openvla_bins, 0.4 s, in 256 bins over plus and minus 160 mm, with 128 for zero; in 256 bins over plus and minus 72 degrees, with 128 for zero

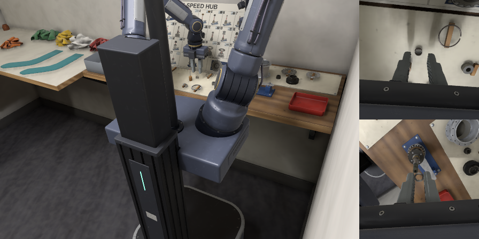R 299 -305 1154, 10 81 59, 87 -36 35, 14. L 85 -241 1366, 10 81 58, 86 23 -46, 27. Base. Camera 1501, -9 -81 -58

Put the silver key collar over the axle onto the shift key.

124 128 128 128 128 128 0 128 128 128 128 128 128 62 128 128 128
